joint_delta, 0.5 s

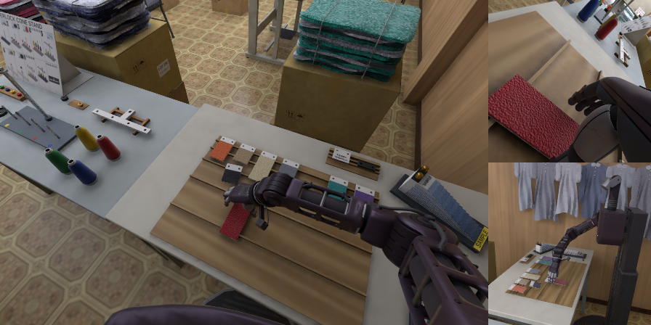R joints 51 20 -89 95 53 -45 -1, 385 102 814, 0 0 -100, 19 98 0, 77, tips 12 -6 104, 18 84 105, 3 84 105, -11 85 102, -23 82 89. Torso joints 726. Base. Head 15 54. Camera 121 18 1438, 56 15 -81, 26 -96 0

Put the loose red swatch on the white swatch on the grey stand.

R488496495478500519485477t501514500i500489500m500489500r501489500l500493503 B500500500
